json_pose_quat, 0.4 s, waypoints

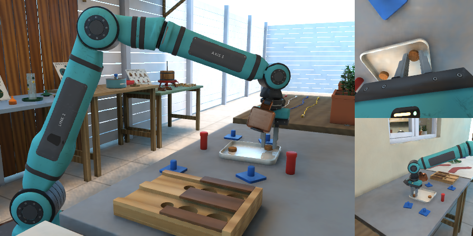R 585 550 27, 0 -1 -100, 95 32 0, 25. Camera 1029 -352 304, -68 71 -19, 72 69 0
{"arm": {"position": [0.585, 0.550, 0.027], "rotation": [0.001, 0.585, 0.811, -0.002], "gripper": 0.025}}

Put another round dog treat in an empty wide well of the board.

{"arm": {"position": [0.604, 0.488, 0.084], "rotation": [-0.001, 0.590, 0.807, -0.002], "gripper": 0.023}}
